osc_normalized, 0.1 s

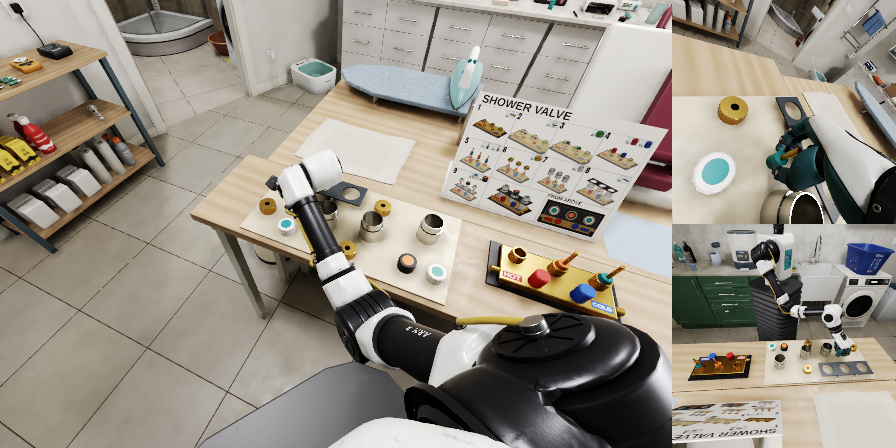R 596 -249 45, 0 0 -100, 98 -20 0, 18, tips 15 31 124, 23 63 125, 7 63 125, -9 40 61, -21 40 55. Base. Camera 81 -41 630, 54 -32 -78, -48 -88 2

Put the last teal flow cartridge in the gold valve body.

[-0.001, 0.003, 0.003, 0.000, 0.000, 0.000, 0.95, 0.000, 0.000, 0.000, 0.000, 0.000, 0.000, 0.000, 0.000, 0.000, 0.000, 0.000, 0.000, -0.002, 0.004, -0.008, 0.000, 0.000, 0.000]
